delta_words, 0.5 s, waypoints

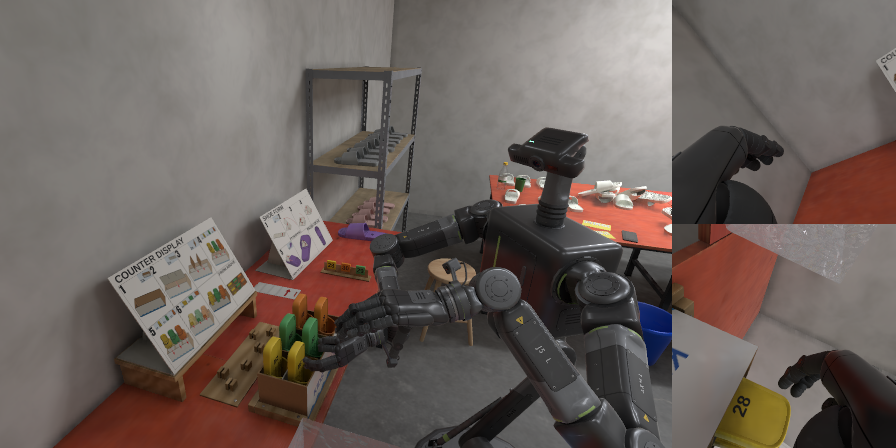R -40 695 774, -91 26 32, -35 -6 -94, 76, tips 15 1 124, 24 92 125, 7 93 125, -10 40 66, -21 39 60. L 64 441 526, -57 82 -5, 82 57 7, 96, tips 15 12 123, 21 -106 124, 4 -106 125, -13 -107 122, -28 -104 102. Base. Camera 867, 1 40 92, 100 -2 0

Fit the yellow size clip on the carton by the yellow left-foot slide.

R right 20 up 44 away 155 tipnear 22 cw 18 tipright 15 open 1t500499500i500500500m500500500r500500500l500500499 L away 1 tipaway 0 B500500500
